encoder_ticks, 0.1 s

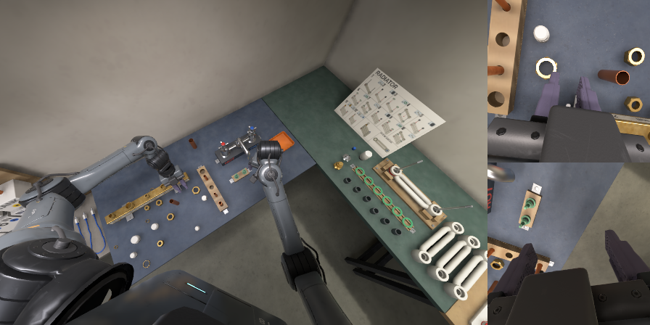R joints 19 -9 -38 84 17 -106 22, 462 33 232, 0 0 -100, 0 -100 0, 94. L joints 7 57 -31 84 -79 -9 -32, 272 379 108, -25 -35 -90, -81 58 0, 26. Torso joints 636. Base. Head 22 69. Camera 212 21 943, 34 14 -93, 37 -93 0
2269,1941,1621,3007,2240,843,2299,94,2127,2695,1691,3008,1147,1945,1687,26,636,0,0,2048,2297,2830

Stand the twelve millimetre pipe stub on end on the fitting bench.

2269,1941,1622,3008,2240,841,2298,94,2239,2661,1562,2972,1145,2013,1728,26,635,0,0,2048,2299,2830
